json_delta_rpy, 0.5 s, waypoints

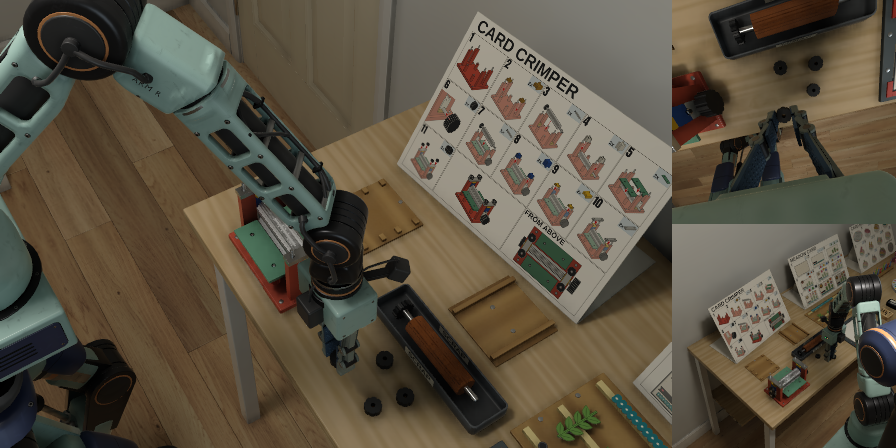R 394 -286 81, 2 -1 -100, -2 -100 1, 24. Base. Camera 63 -766 1104, 35 51 -78, 83 -56 1

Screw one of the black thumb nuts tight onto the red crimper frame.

{"arm": {"position": {"x": 5.4, "y": 58.0, "z": 77.5}, "rotation": {"roll": -0.1, "pitch": 0.7, "yaw": 46.1}, "grip": 0.00}, "base": {"forward": 0.1, "left": -0.1, "turn_left": 0.0}}
